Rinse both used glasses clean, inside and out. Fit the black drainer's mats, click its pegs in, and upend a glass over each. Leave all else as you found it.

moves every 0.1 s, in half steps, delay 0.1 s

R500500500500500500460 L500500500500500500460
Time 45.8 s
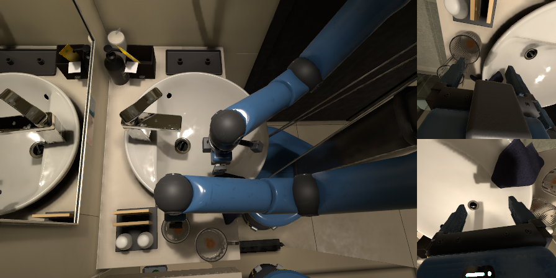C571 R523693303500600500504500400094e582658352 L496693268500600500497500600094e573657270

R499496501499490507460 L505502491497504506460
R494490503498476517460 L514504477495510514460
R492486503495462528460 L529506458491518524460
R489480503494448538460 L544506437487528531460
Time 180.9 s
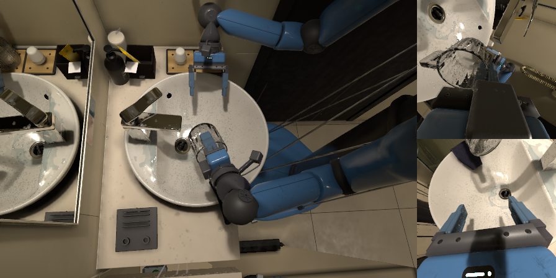C571 R518698352508554416400506494094e590662390 L515675317476539589480408535007e606668284

R500480471464486474500 L518504560527522513500
R501488480477492483500 L512502535516512508500
R502494492488496492500 L507500514507506503500
hold
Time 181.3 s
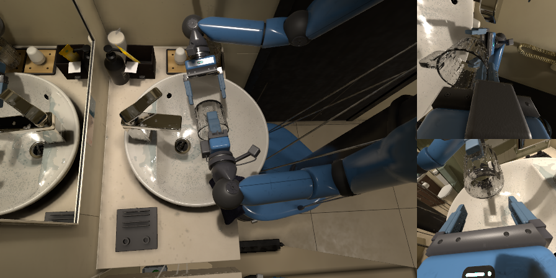C571 R518694347523530407404521483094e581658391 L519676329486522597493402521007e606668283

hold
hold
L500500500503500499500
hold
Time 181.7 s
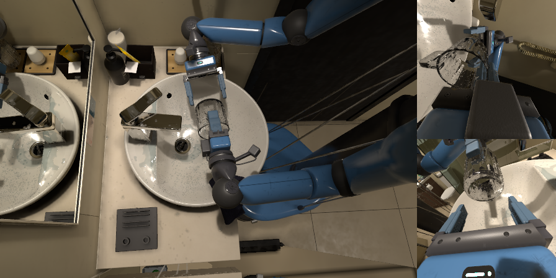C571 R518694347523529407404520482094e581657391 L519676329487521597493402521007e606668283

R501500498
hold
hold
L503496499
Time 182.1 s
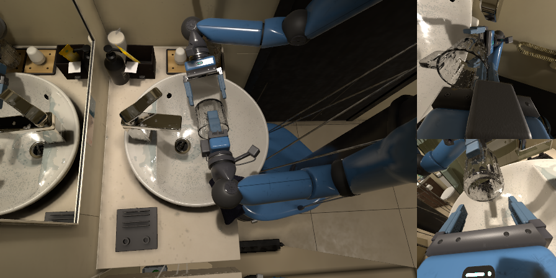C571 R518694346523529407404520482094e581658391 L519676329487521597493402520007e606668283

R503498499
L502498501
hold
R500500500
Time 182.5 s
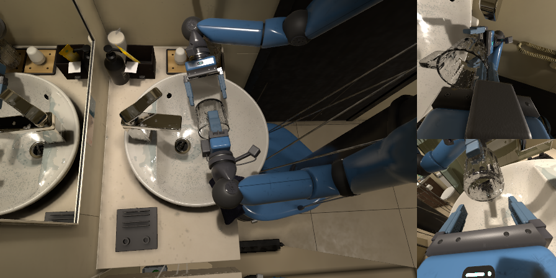C571 R518694346523529407404520482094e582658391 L519676329487521597493402520007e606668283

R501500498
R503494484501500498500
R507490468
R506490459
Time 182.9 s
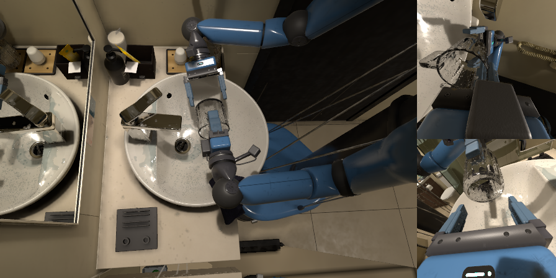C571 R518693344523530407404521482094e583658389 L519676329487521597493402520007e606668283

R506490459
R506490459
R506490459
R505490462
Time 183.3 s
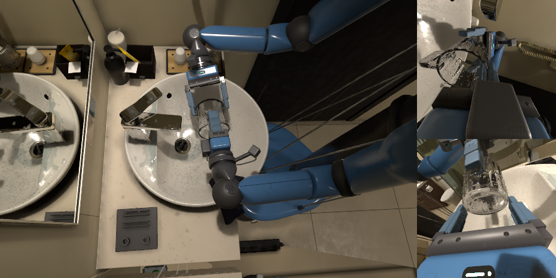C571 R520691335523530407404521482094e585660386 L519676329487521597493402520007e606668283

R505492467
R503496479
hold
hold
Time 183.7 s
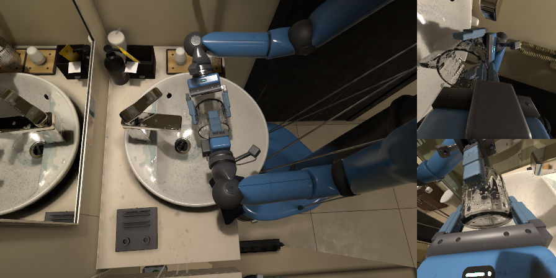C571 R520690329523530407404521482094e586660385 L519676329487521597493402520007e606668283

hold
hold
R500498500
R500498500
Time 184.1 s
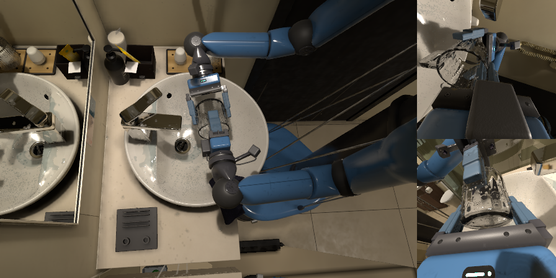C571 R520690329523530407404521482094e586660385 L519676329487521597493402520007e606668283

hold
R501500503
hold
R500500500
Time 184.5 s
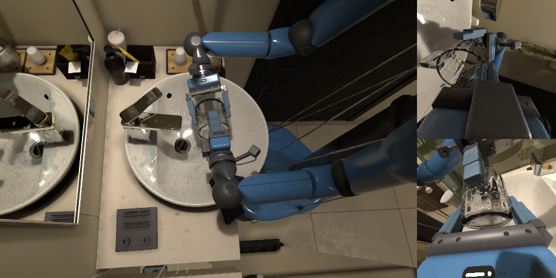C571 R520690329523530407404521482094e586660385 L519676329487521597493402520007e606668283

hold
hold
R500498500500500500466
hold
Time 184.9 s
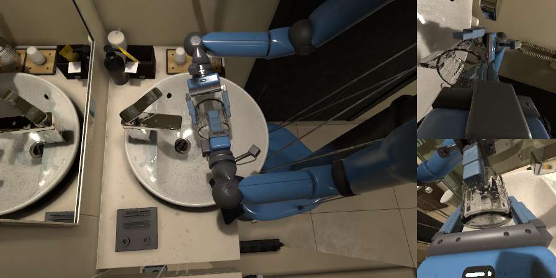C571 R520690329523530407404521482094e585660385 L519676329487521597493402520007e606668283

hold
R502500501
hold
hold
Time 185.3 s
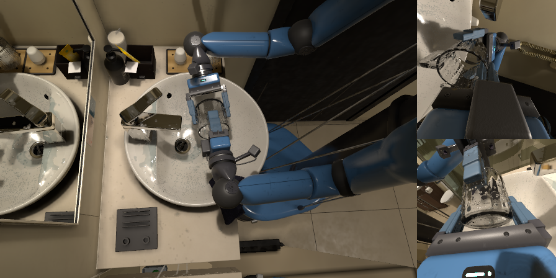C571 R520690329523530407404521482092e586660385 L519676329487521597493402520007e606668283

hold
hold
L500498500500500500521
hold
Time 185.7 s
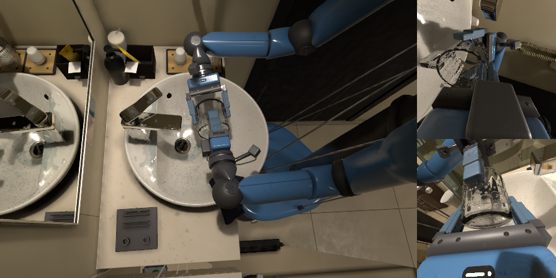C571 R520690329523530407404521482092e586660385 L519676329487521597493402520007e606668283

hold
hold
hold
hold
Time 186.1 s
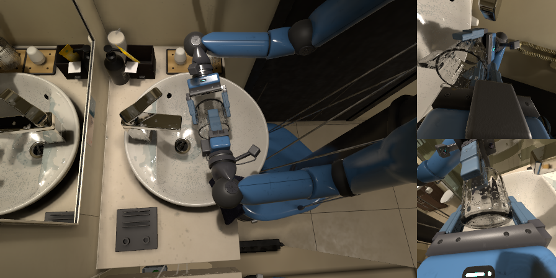C571 R520690329523530407404521483092e586660385 L519676329487521597493402520028e606668283

R498500508 L502498492
R496504527502500501500 L505496476
R489506541510502507500 L506490459
R480508542523504522500 L508482446
